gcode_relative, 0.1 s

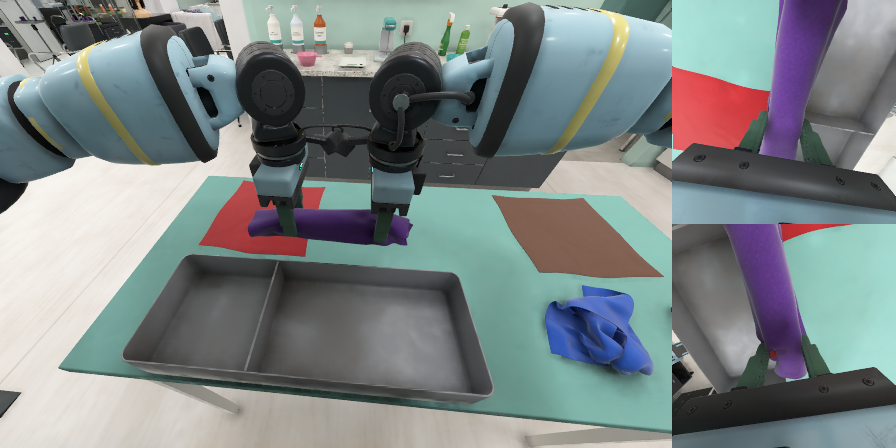R 491 -74 977, 1 0 -100, 99 -10 1, 43. L 505 73 975, 0 -1 -100, -99 11 0, 43. Base. Head 0 46. Camera 210 0 1266, 70 0 -72, 0 -100 0

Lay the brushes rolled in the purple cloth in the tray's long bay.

T1 G91 G1 X0.0 Y0.0 Z0.0 A0.0 B0.0 C0.0 S41.0
T2 G91 G1 X0.0 Y0.0 Z0.0 A0.0 B0.0 C0.0 S40.6
